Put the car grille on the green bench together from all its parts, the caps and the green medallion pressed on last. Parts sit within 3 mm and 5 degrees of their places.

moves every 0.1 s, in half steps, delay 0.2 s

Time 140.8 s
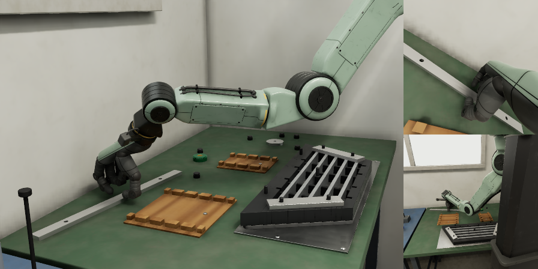C515 R449602502500600500419500558019t522530629i523583631m508552589r487548580e560546506

R502506500t500505500i500495500
R502504500
Ri500495500
Ri500495500
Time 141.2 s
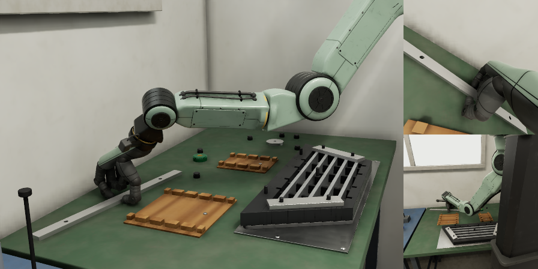C515 R449605502500600500419500558015t522532629i523580630m508552589r487548580e560546506

Rt500501500
R500502500t500498500i500499500
Rt500501499i500498499m500500498r500500498
Rt501505498i501496498m500500496r500500496
Rt501506498i501495498
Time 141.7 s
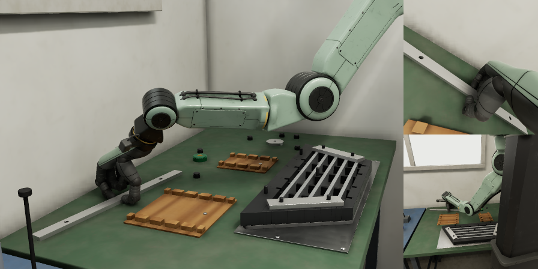C515 R448605502500600500419500558012t522533629i523576630m508552589r487548580e560546506

R500496500t501507498i501493498m500500496r500500496
R500486500m500500496r500500497
R500468500m500500496r500500497
R500452500t500507497i501493497m500500496r500500497
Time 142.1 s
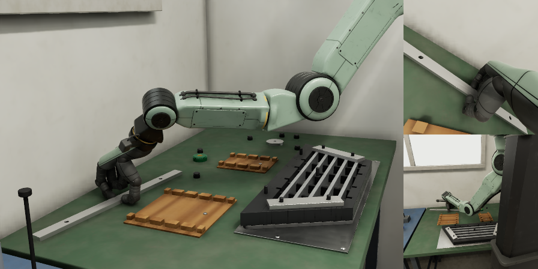C515 R449604502500600500419500558010t522535628i524575630m508552584r487548575e560546506

R500432500m500500496r500501497
R498420500
R498416500m500500497r500501497
R500422500
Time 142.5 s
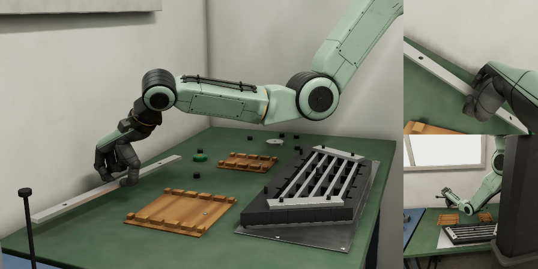C515 R449592502499600500419500558009t522535628i524575630m508552579r487549571e560546506

R500440500m500501498r500501498
R500464500
R500484500m500501499r500502499
hold
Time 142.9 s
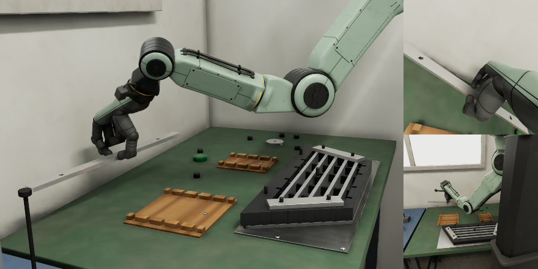C515 R449578502499600500419500558009t522535628i524575630m508553577r487550569e557544505

hold
hold
R500498500 B493500500
B482500500
B470500500
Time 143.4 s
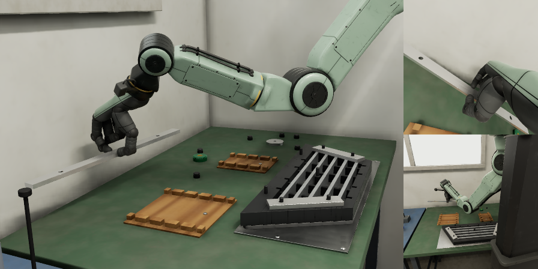C515 R449576502500600500419500558010t522535628i524575630m508554576r487552568e557544505

B460500500
B452500500
B447500500
B446500500
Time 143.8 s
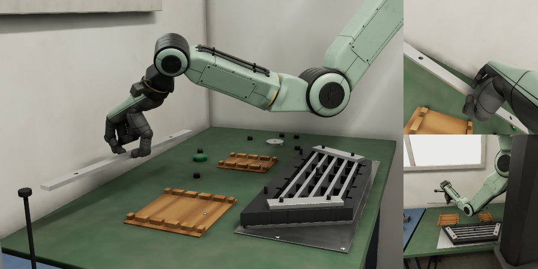C515 R460577498500600500419500558010t522535628i524575630m508554576r487552568e568544501

B449500500
B454500500
B462500500
B472500500
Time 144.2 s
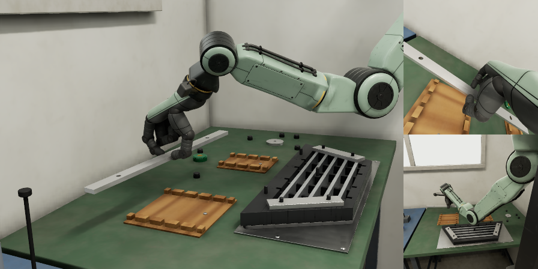C515 R482576491500600500419500558010t522535628i524575630m508554576r487552568e590544494

B485500500
hold
R494504502500500498500
hold
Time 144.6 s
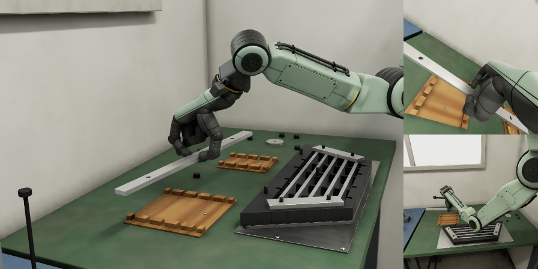C515 R495576487499600500419499558010t522535628i524575630m508554576r487552568e602544490

hold
hold
hold
hold
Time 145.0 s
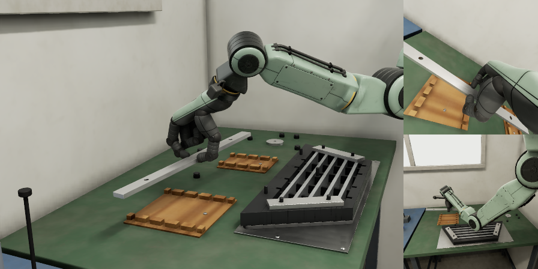C515 R494577487500600500419500558010t522535628i524575630m508554576r487552568e602543490

hold
R512502506
R530502516500498500500
R552508528500494500500
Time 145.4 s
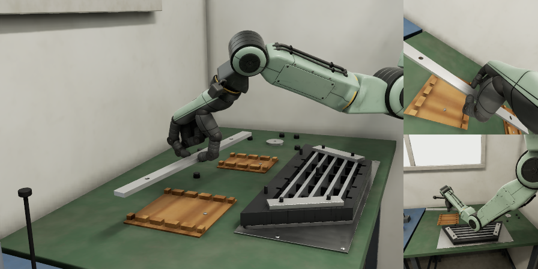C515 R494576487500600500419500558010t522535628i524575630m508554576r487552568e602543490

R570512540500492500500
R588516550500492500500
R598518554500492498500
R604518557500490498500
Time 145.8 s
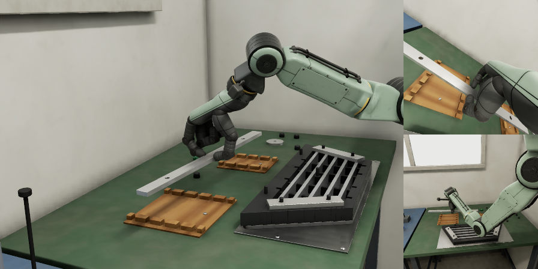C515 R505578493500600500417500555010t522535628i524575630m508554576r487552568e612551494

R604518555500490498500
R602518555502490498500
R596518554502490498500
R582520546500492498500
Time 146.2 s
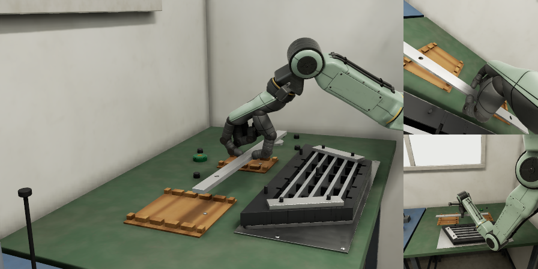C515 R527582505500600500413500549010t522535628i524575630m508554576r487552568e633561501

R562518536500496498500
R538514522500498498500
R520510510500498498500
R506504504
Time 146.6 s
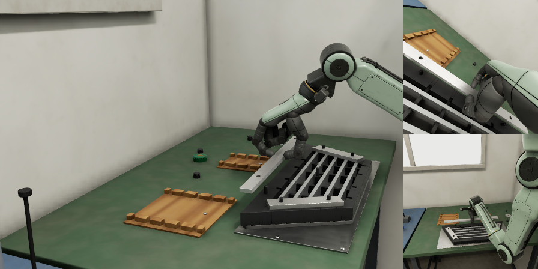C515 R545586515500600500410500544010t522535628i524575630m508554576r487552568e652565504

hold
R500500500
hold
Rt501506498i501492496
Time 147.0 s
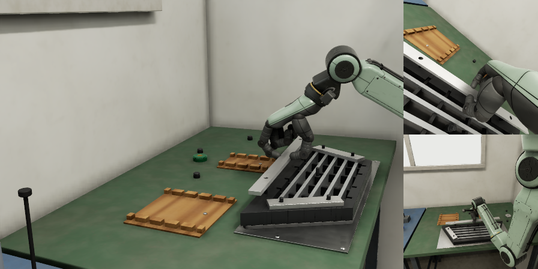C515 R548587516501600500410500543010t522535628i524575630m508554576r487552568e655565504

hold
hold
R500506500500500502500
R502512500498502504500
R502512500
